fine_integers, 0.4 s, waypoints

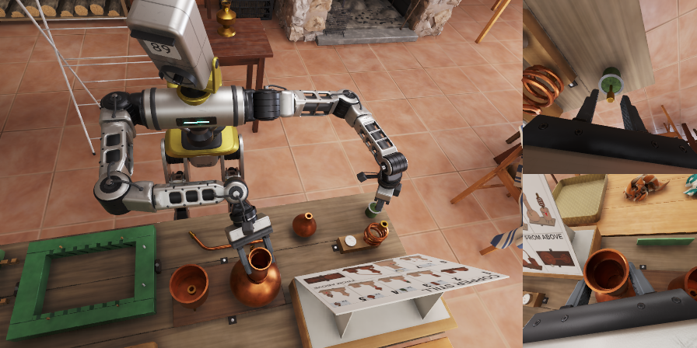R 519 141 208, 70 24 -67, 31 -95 -1, 58. L 317 618 90, 11 17 -98, -83 56 0, 40. Base. Camera 770 45 988, -56 15 -81, 15 99 8
51910,14098,20819,-27170,-4297,-11988,5819,31688,61832,9016,-13833,26165,1481,4002,0,0,0

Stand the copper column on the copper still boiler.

51847,14057,19971,-27166,-4286,-11997,4815,31675,61828,9026,-13834,26163,1481,4002,-6,-2,0
